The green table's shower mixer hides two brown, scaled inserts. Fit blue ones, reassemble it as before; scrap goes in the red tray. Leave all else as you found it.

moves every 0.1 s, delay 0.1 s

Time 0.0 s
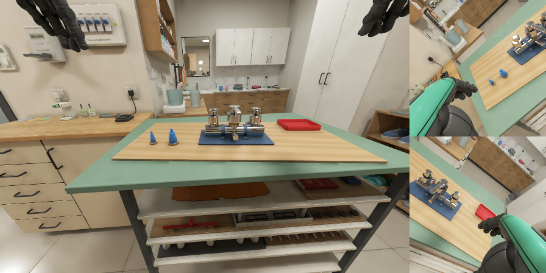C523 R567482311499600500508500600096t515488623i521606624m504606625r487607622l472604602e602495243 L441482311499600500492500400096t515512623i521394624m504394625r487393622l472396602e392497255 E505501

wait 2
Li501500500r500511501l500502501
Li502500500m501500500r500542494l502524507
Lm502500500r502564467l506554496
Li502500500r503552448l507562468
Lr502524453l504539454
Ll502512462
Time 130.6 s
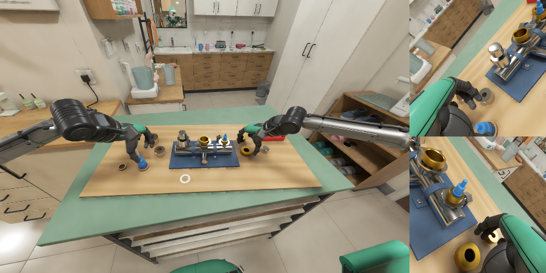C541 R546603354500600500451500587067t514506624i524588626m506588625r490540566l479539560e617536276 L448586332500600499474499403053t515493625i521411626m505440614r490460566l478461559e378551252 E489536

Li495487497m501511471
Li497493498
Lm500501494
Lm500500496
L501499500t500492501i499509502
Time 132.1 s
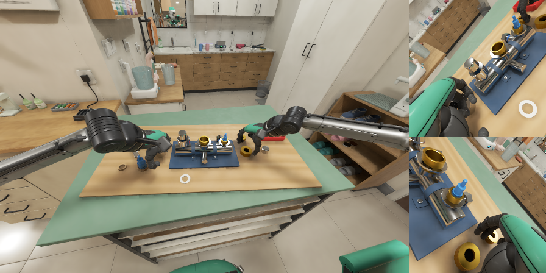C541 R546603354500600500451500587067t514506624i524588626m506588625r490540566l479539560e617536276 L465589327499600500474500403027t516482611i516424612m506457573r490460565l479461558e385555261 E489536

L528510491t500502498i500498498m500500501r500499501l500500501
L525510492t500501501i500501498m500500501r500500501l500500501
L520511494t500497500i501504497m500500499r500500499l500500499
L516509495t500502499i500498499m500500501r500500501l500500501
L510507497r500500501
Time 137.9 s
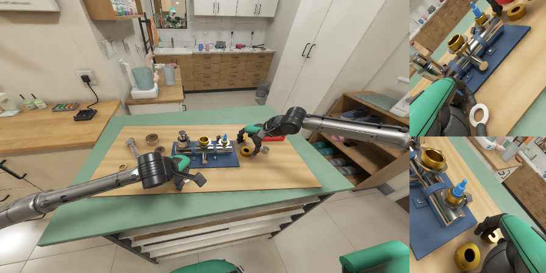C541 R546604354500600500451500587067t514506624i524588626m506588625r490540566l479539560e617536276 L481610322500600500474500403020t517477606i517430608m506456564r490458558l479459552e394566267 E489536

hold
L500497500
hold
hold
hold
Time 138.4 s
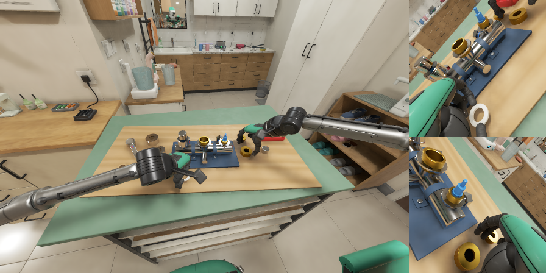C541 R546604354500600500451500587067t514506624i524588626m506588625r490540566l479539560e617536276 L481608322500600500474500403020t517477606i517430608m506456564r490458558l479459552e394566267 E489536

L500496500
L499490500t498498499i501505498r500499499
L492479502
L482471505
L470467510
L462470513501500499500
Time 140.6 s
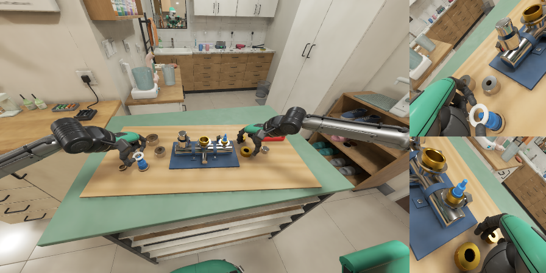C541 R546604354500600500451500587067t514506624i524588626m506588625r490540566l479539560e617536276 L439597336502600502474502403020t516477607i517430608m506456564r490458557l479459552e376553246 E489536

L501505500499500499500
L500505500
L500505500
L500506500
L500506500
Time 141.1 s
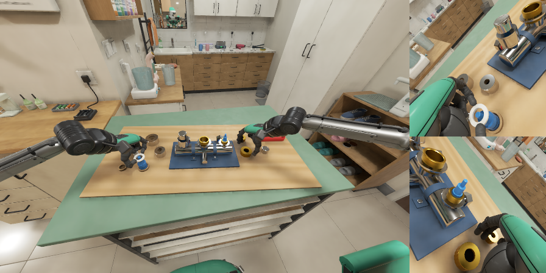C541 R546604354500600500451500587067t514506624i524588626m506588625r490540566l479539560e617536276 L439600336504600501474502403020t516477607i517430608m506456564r490458557l479459552e376554246 E489536

L500506500
L500505500
L500505499
L500505499
L500506499
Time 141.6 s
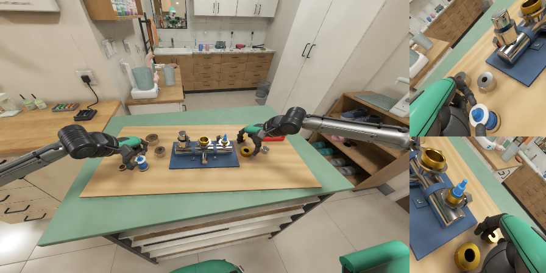C541 R546604354500600500451500587067t514506624i524588626m506588625r490540566l479539560e617536276 L439603336504600501474502403020t516477607i517430608m506456564r490458557l479459552e377555245 E489536

L500506500
L500506500
L500506500
L500506500
L500504500
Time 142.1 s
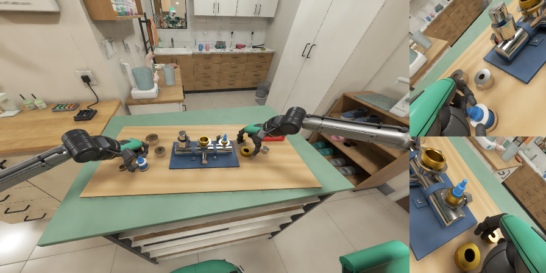C541 R546604354500600500451500587067t514506624i524588626m506588625r490540566l479539560e617536276 L439606336504600501474502403020t516477607i517430608m506456564r490458557l479459552e377556245 E489536

Lt500500499i501504498m500500501r500500501
Lt500499499l500500501
Li501505498
Lt500498500
hold
Lt500499500i500502500
Lt500501500i500499500
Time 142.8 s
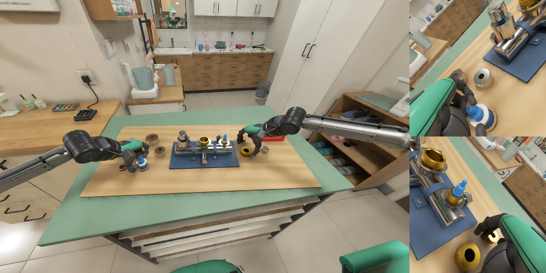C541 R546604354500600500451500587067t514506624i524588626m506588625r490540566l479539560e617536276 L439606336504600501474502404020t517478606i517430607m506456565r490458558l478459553e377556245 E489536

Lt500502500
Lt500503500i500498500
Lt500503500i500497500
Lt499504500i499495500
Lt499504501i499494500m500501504r500500502l500500502
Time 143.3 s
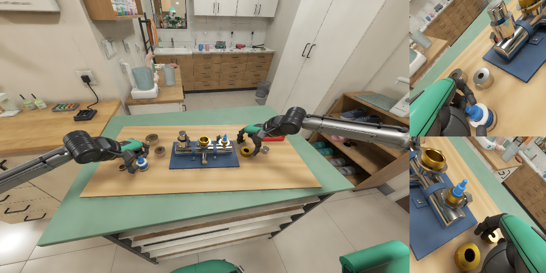C541 R546604354500600500451500587067t514506624i524588626m506588625r490540566l479539560e617536276 L439607336504600501474502403024t517481606i517428607m506456565r490458558l478459553e377556245 E489536

Li499495500m500500506r500499504l500500503
L500500500m500500506r500502506l501502505
Lm500500505l501502503
Lr500502503l500500502
Lr500500502l500500502
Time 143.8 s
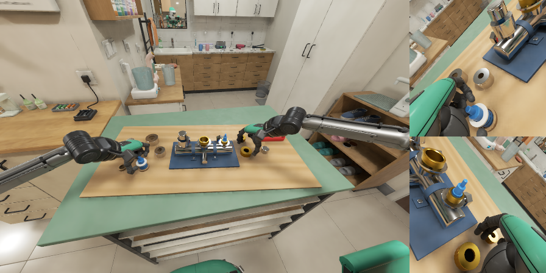C541 R546604354500600500451500587067t514506624i524588626m506588625r490540566l479539560e617536276 L439607336504600501474502403030t516484607i516422607m506456573r490460565l478460558e377556245 E489536

Lm500500502
Lr500500501
L500494500
L500487500e498492501
L500478500
L500472500
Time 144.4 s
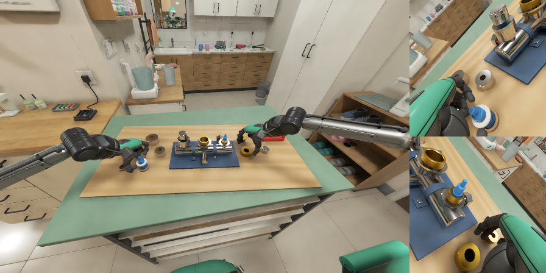C541 R546604354500600500451500587067t514506624i524588626m506588625r490540566l479539560e617536276 L439604336504600501474502403030t516484607i516422607m506456575r490460566l478461560e377555245 E489536

L500470500
L500471500
L500480500
hold
hold
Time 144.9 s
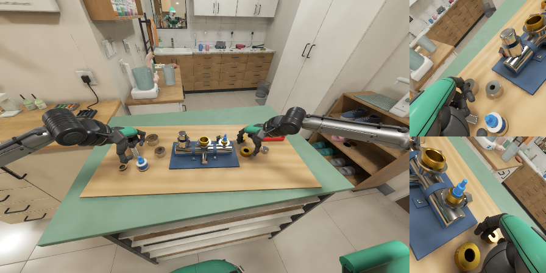C541 R546604354500600500451500587067t514506624i524588626m506588625r490540566l479539560e617536276 L439591336504600501474502403030t516484607i516422607m506456575r490460566l479461560e376551246 E489536

hold
Li500499501
Lt501503506i500495509m500500508
Lt503512514i502485516m499491528
Lt501521516i504478515m499464546
Lt496524509i505479507m500440540
Lt499515503i506489502m501453523
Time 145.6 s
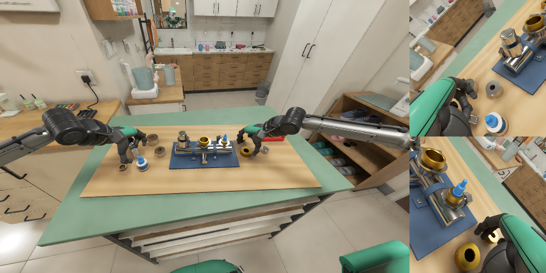C541 R546604354500600500451500587067t514506624i524588626m506588625r490540566l479539560e617536276 L439591336504600501474502403066t518500623i519401625m505438614r490460566l479461560e376551246 E489536

Lt499507500i504496500m501472504
L500499500t500503500m501488500
hold
L500500500t499493501i500506501m500504499
L500502500500501500500t500487502i500510501m500511500
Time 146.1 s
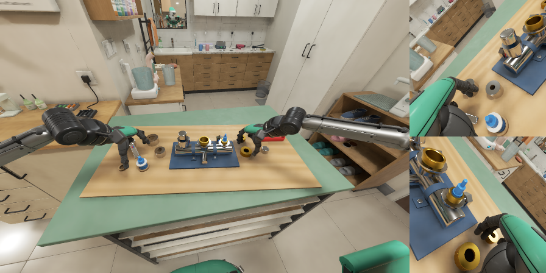C541 R546604354500600500451500587067t514506624i524588626m506588625r490540566l479539560e617536276 L439591336504600501474502403096t515511623i523395625m506395626r490460566l479461560e376551246 E489536

L500504500500502500500t500483501i500511500m500511499
L500505500500503501500t500487500m500511500
L500505500500503501500t500490500i501507499m500512500
L500505500500504501500t500489500i501511500m500512500
L500505499500503501500t500486500i500512500m500512500
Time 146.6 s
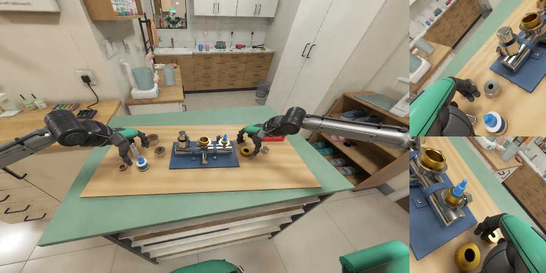C541 R546604354500600500451500587067t514506624i524588626m506588625r490540566l479539560e617536276 L439593336503600501470501405065t515492624i524410625m506413625r490460566l479461560e376551246 E489536

L500505499500503501500t500489500i500512500m500512500
L501504500500503500500t500501500i500501500m500501500
L500504500500503500500t500497500i500503500m500502500r500500499l500500499
L500505500500503501500t500500499i500503500m500503500r500501500l501500500
L500505499500503501500t500496500i500505500r500500501
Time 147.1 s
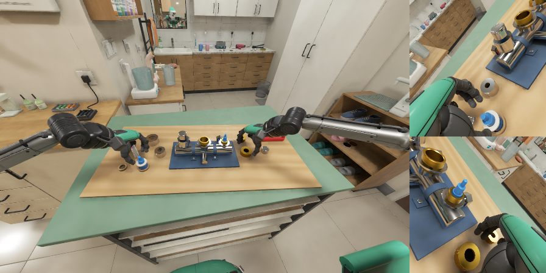C541 R546604354500600500451500587067t514506624i524588626m506588625r490540566l479539560e617536276 L439596336502600500465501406047t515483625i524421625m506422625r490460566l478461559e376552246 E489536

L501505500500504501500t500501500i500502500m500501500r500500501l500500501
L501505500t500496500i500502500m500501500r500500499l500500499
L501505500500503500500t500499500i500502500r500500499l500501500
L500505500500503501500t500496500m500503500l500500499
L499504500500503501500t500501500m501500500r500500501l500500501
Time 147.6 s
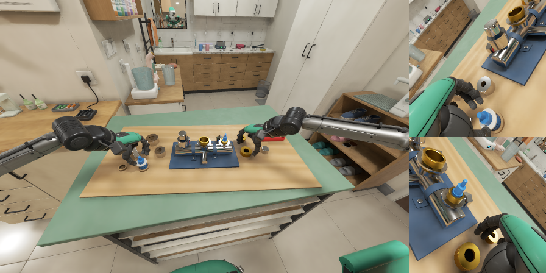C541 R546604354500600500451500587067t514506624i524588626m506588625r490540566l479539560e617536276 L439599336501600500459500409037t515478624i524426625m506427625r490460566l479461559e376553246 E489536

Lm501500500
L500501499500501500500m500499500
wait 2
L500499500i500501500m500501500
Lt500495500i500505500m500505500
L500500500i500505500
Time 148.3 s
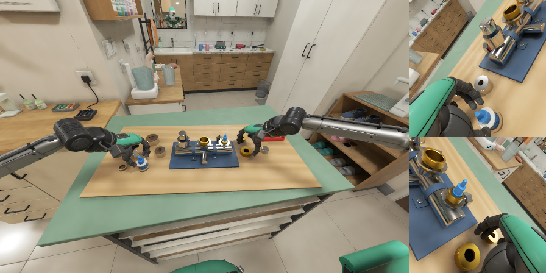C541 R546604354500600500451500587067t514506624i524588626m506588625r490540566l479539560e617536276 L439600336500600500457500410037t515479624i524428625m506427625r490460566l478461560e377553246 E489536

Li500505500m500505500
L501501499t500499500i500501500m500501500
L501501499t500495499i500503499m500503499r500499498l500500498
Lt500499500i500501500m500501500r500500499l501500500
L500502499t500496499i500503499m500503499r500500498l501500499
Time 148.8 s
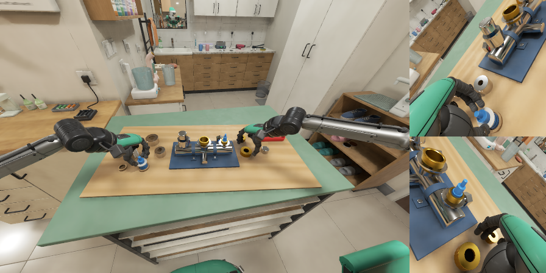C541 R546604354500600500451500587067t514506624i524588626m506588625r490540566l479539560e617536276 L439600335500600500457500410026t515474624i524433625m506433625r490460566l478461560e377553246 E489536

L500503499t500502500i500499500m500499500r500500501l500500501
L500504499t500501500
L500504500
L500504500t500500501
hold
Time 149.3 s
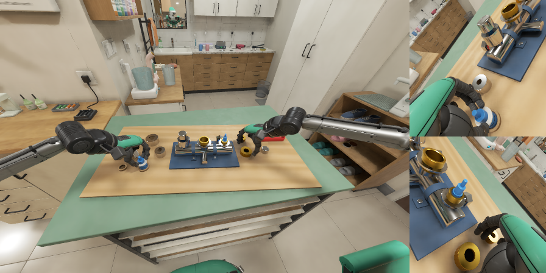C541 R546604355500600500451500587067t514506624i524588626m506588625r490540566l479539560e617536276 L439601335500600501457500410025t515473624i524433625m506434624r490460566l478461560e377553246 E489536

L500499500t500495499i500501500m500501500r500500498l501500498
Lt501493498i499503499m500502500r500500497
L500500500i499503500l501500497
Lr500500497
Li500502500r500500497l500500497
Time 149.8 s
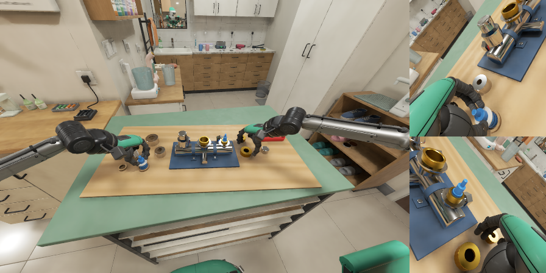C541 R546604354500600500451500587067t514506624i524588626m506588625r490540566l479539560e617536276 L439601335500600500457500410019t515469623i523434625m506435624r490460563l479461557e377553246 E489536

Lr500500497
L499500500t500494499i500503499m500502500r500500497l500500498
L499499499t501488497i499506498m500505499l500499498
L499499499t501485495i499508498m500507498r500499498
Lr500499498l500499498
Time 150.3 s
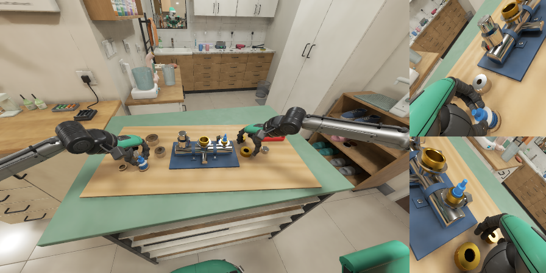C541 R546604354500600500451500587067t514506624i524588626m506588625r490540566l479539560e617536276 L439601335500600500457500410018t515468623i524434625m506437624r490460559l479460554e376553246 E489536

Lt501485495l500499498
Lr499499498
L500495500
L500485500l500499499
L502470501r500499499
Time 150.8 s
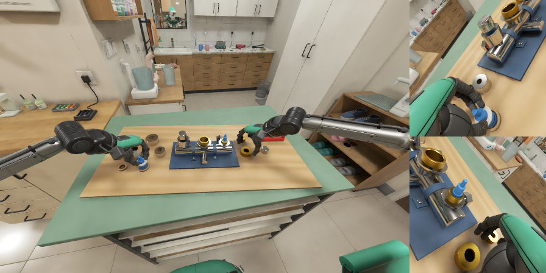C541 R546604354500600500451500587067t514506624i524588626m506588625r490540566l479539560e617536276 L439601335500600500457500410017t515468623i524434625m506437624r490458557l478459552e376553246 E489536

L508455503
L517448506
L527448509499500500500
L536454511
L543459513e522487542
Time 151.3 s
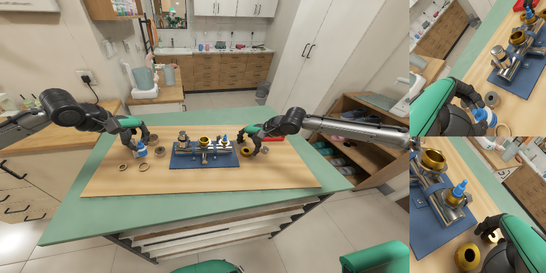C541 R546604355500600500451500587067t514506624i524588626m506588625r490540566l479539560e617536276 L447578338500600500457500410017t515468623i524434625m506437624r490458556l478458551e381548257 E489536

L549465515
L552471516
L555478516
L556485517
L557494517501500499500
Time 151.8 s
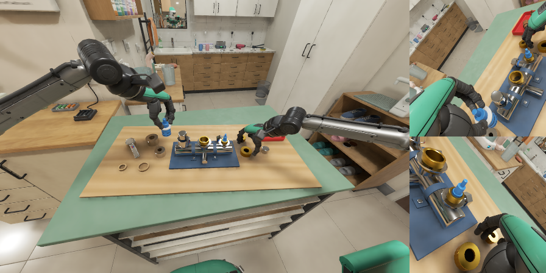C541 R546604354500600500451500587067t514506624i524588626m506588625r490540566l479539560e617536276 L472563345499600499457499410017t515468623i524434625m506437624r490458556l478458551e398543279 E489536

L556505517
L551518514e537501521
L540530511
L525534507
L512530503
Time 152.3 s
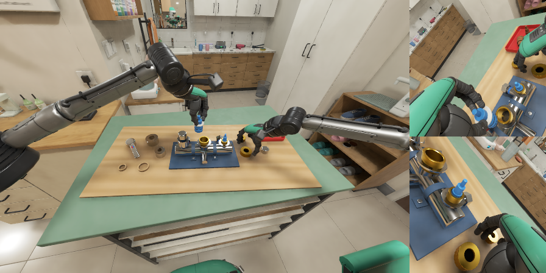C541 R546604354500600500451500587067t514506624i524588626m506588625r490540566l479539560e617536276 L496570352500600499457499410017t515468623i524434625m506437624r490458556l478458551e415545288 E489536

L503520501
L500510500
hold
hold
hold
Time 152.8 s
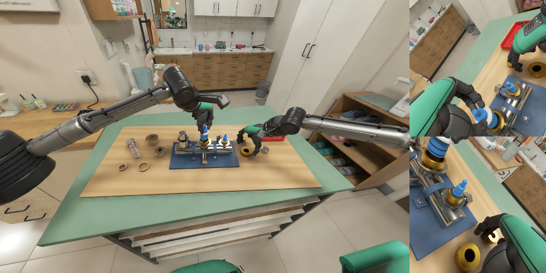C541 R546604354500600500451500587067t514506624i524588626m506588625r490540566l479539560e617536276 L498578353500600500457500410017t515468623i524434625m506437624r490458556l478458551e415547288 E489536

L499500500
L499502499500500499500
L500504499500500498500
L500505499
L500505499
L500505499
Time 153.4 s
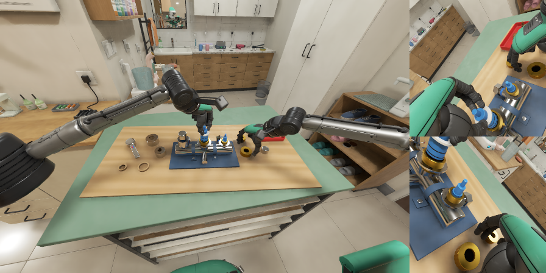C541 R546604354500600500451500587067t514506624i524588626m506588625r490540566l479539560e617536276 L498579352502600500457501410017t515468623i524434625m506437624r490458556l478458551e415549287 E489536

L500505500
L500506500
L500505500
L500505499
L500505499
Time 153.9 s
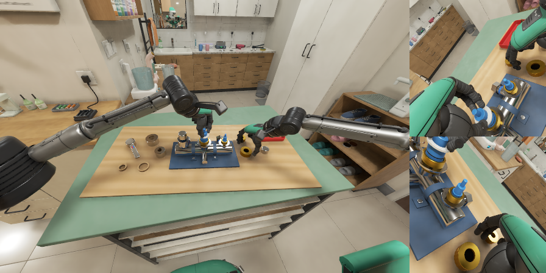C541 R546604354500600500451500587067t514506624i524588626m506588625r490540566l479539560e617536276 L498582352502600500457501410017t515468623i524434625m506437624r490458556l478458551e414550287 E489536

L500506500
L500505500
L500505500
L500505499
L499505499
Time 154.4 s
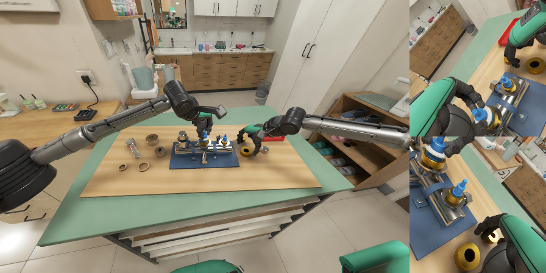C541 R546604354500600500451500587067t514506624i524588626m506588625r490540566l479539560e617536276 L498585352502600500457501410017t515468623i524434625m506437624r490458556l478458551e414551287 E489536

L500504500
L500502500
hold
hold
hold
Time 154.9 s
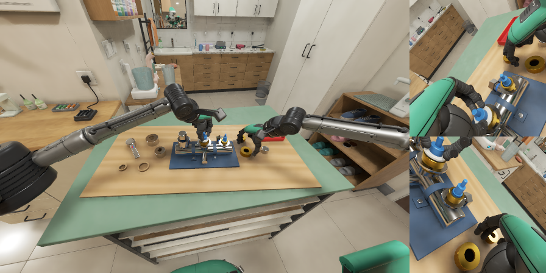C541 R546604355500600500451500587067t514506624i524588626m506588625r490540566l479539560e617536276 L498586353502600500457501410017t515468623i524434625m506437624r490458556l478458551e414552287 E489536

R501508500t501506500i500496500m500495500 Lt502488496i499506498m499503498
R501515499t501512500i500490500m500489500 L500500500500501500500t501503500i500495500m500492501r500500503l500501501
R501517499t500513500i500489500m500488500 Lt500522502i501481501m500480502r500502508l501501504
R500511500t500511500i500489500m500489500 L500500500500502500500t500530502i501476501m500474502r500502506l501502505
R500505500t500502500i500499500m500499500 Lt499527501i500480500m500475501r500501503
